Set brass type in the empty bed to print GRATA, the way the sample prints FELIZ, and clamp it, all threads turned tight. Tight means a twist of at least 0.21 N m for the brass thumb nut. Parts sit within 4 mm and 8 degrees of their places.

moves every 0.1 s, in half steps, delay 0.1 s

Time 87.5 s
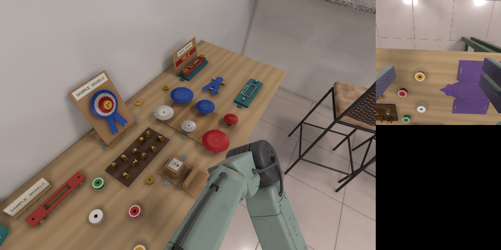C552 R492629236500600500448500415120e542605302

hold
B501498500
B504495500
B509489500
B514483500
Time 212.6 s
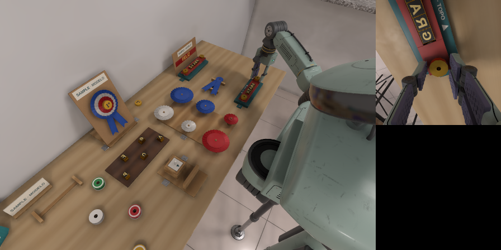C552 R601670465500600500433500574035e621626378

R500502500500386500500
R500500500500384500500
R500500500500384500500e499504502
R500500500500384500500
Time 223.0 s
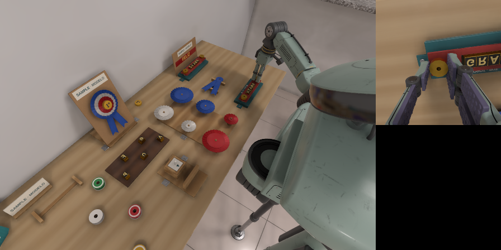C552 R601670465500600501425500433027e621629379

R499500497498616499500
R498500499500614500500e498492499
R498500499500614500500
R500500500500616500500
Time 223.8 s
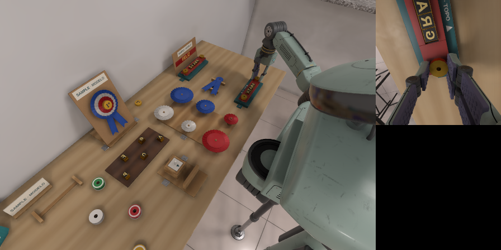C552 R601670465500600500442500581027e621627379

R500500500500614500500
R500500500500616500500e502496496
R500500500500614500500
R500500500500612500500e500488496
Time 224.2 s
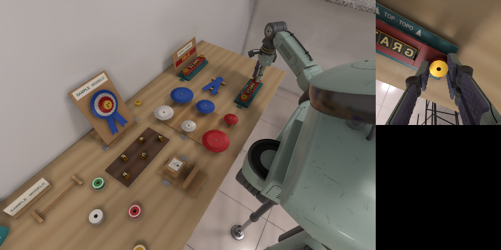C552 R601670465500600500521500598027e620625378

R500500500500596500500
R503500499500576500510
R503500499501542498508
hold
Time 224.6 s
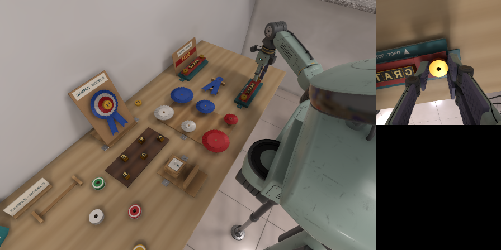C552 R601670465500600500575500567031e620624378

R498500499500502500500
hold
hold
hold
R499500502500472500500
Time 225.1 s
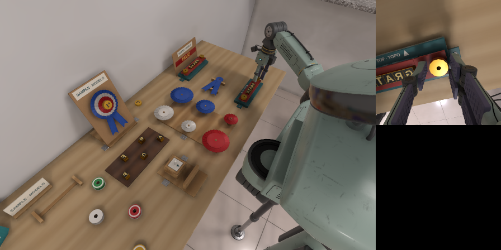C552 R601670465500600500576500564035e621624378

R499500502500442500500e497498501
R500500500500412500500
R500500500500394500500
R500500500500386500500e501508503
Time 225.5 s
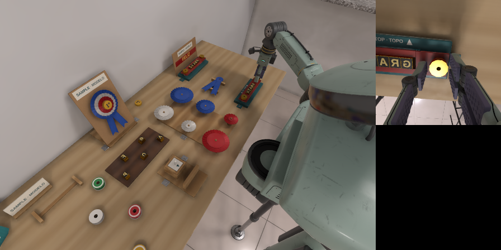C552 R601670465500600500539500592035e620624378

R500500500500386500500
R501500498500384500500e502506501
R500500500500384500500
R500500500500386500500e499502502
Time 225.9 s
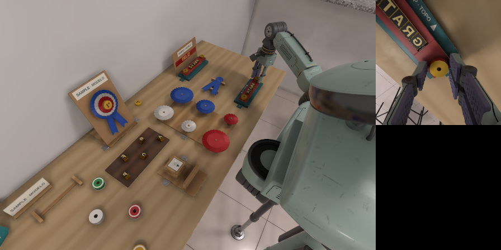C552 R601670465500600500458500591035e621626378

R500500500500386500500
R500500500500386500500
R500500500500384500500e499502502
R500500500500384500500
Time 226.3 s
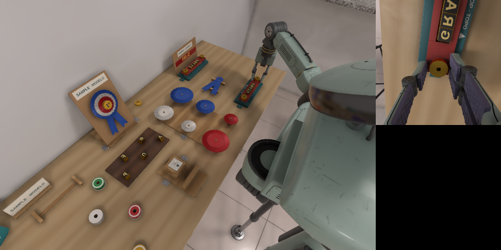C552 R601670465500600500405500531035e621628379

R502500501500384500500
R500502500500386500500e499502502
R500500500500386500500
R500498500500384500500
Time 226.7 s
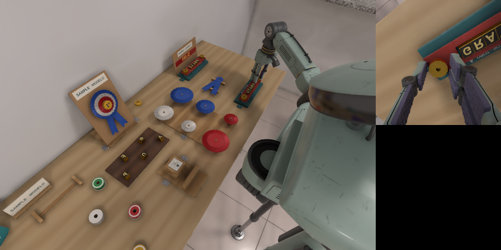C552 R601670465500600500413500450035e621628379

R500500500500384500500e499502502
R500502500500384500500
R500500500500384500500
R500500500500386500500e500500500
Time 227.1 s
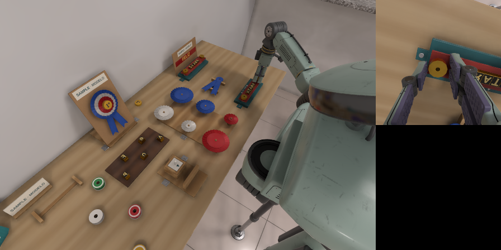C552 R601670465500600500479500402035e621629379

R499500502500386500500
R500500500500386500500
R500500500500384500500e500502500
R500500500500384500500
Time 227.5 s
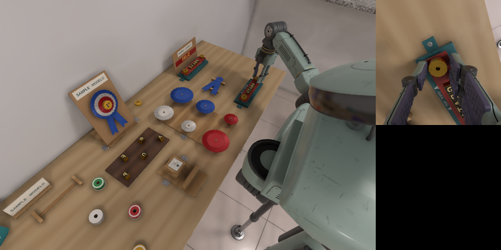C552 R601670465500600500558500418035e620630379

R500498500500388500500
R498500499499404502500e500500500
R500502500500424500483
R502500501500456500500
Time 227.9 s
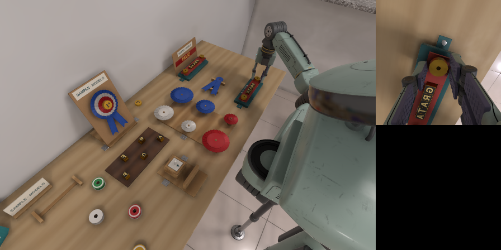C552 R601670465500600500598500479035e620630379

R500500500
hold
hold
hold
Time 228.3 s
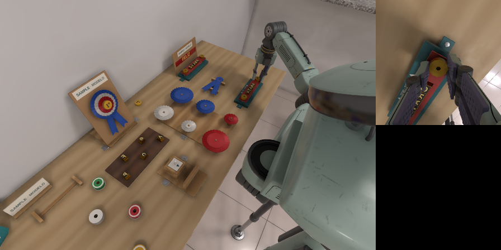C552 R601670465500600500600500492027e620630379

R500500500500506500500
R500500500500528500500
R500500500500556500500
R500500500500584500500e502494496
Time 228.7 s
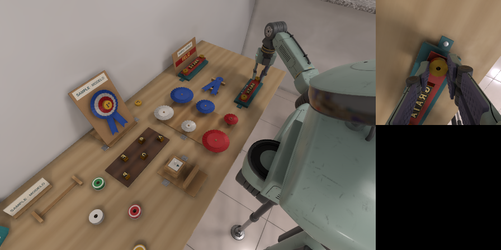C552 R601670465500600500598500479027e620630380

R500500500500604500500
R500500500500614500500
R500500500500616500500e501494498
R500500500501616498500
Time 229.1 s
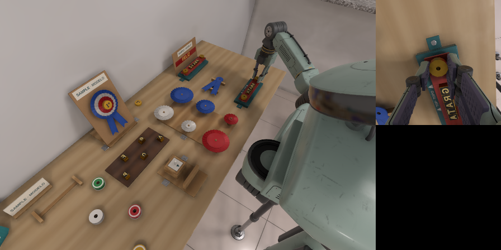C552 R601670465500600500558500419027e620630379

R501500498501618498500
R501500498500616500500e503500499
R501500498500618500500
R501500498500616500500e501494498
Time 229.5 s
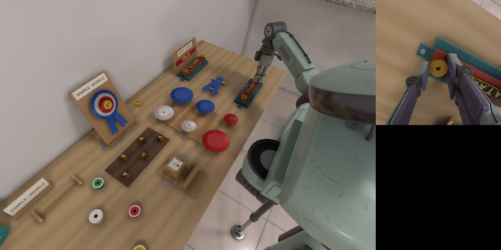C552 R601670465500600500478500403027e621629379

R501500498500614500500
R501500498500614500500e501494498
R501500498500616500500
R501500498500616500500e501492498
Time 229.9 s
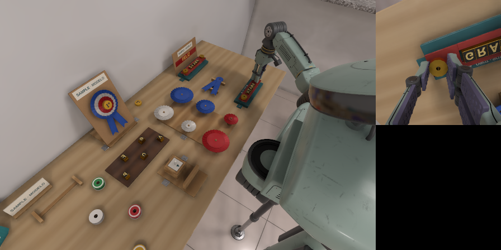C552 R601670465500600500413500451027e621629379

R501500498500614500500
R501500498500614500500e501494498
R501500498500616500500
R501500498500616500500e501494498
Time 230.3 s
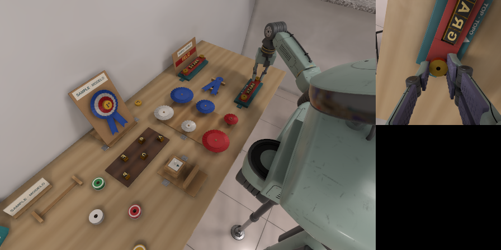C552 R601670465500600500405500531027e621628379

R501500498500616500500
R499500497500616500500e501494498
R499500497500618500500e499488497
R499500497500616500500
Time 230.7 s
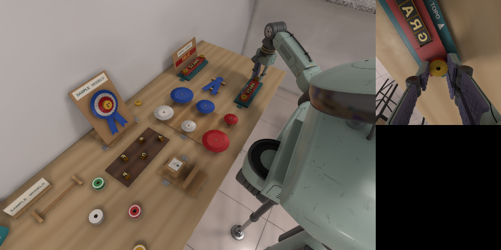C552 R601670465500600500459500591027e621627379

R501500498500614500500
R501500498500616500500e501494498
R498500499500612500500
R498500499500596500500e500490496
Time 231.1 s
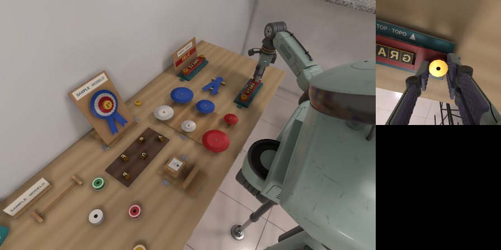C552 R601670465500600500539500592027e620625378

R498500499500576500510
R500500500500544500509
hold
hold
